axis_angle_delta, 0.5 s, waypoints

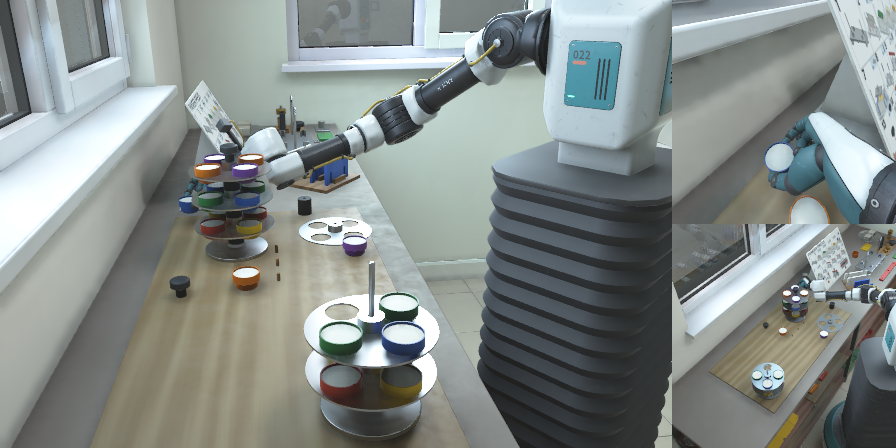R 442 -740 71, 71 -16 -69, -22 -98 0, 29, tips 15 16 124, 15 75 125, 6 44 71, -10 41 63, -21 39 56. Base. Camera 1078 431 504, -64 -68 -36, -73 69 -1

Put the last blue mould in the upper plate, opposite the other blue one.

position: 1.7 4.1 11.5; rotation: -0.26 -0.85 -0.45 17.3; gripper: 1.4; thumb: 0.1 1.5 -0.2; index: 0.1 -1.4 -0.2; middle: 0.0 0.0 -0.6; ring: 0.0 0.1 -0.5; little: 0.0 0.1 -0.4
base: 0.0 0.0 0.0
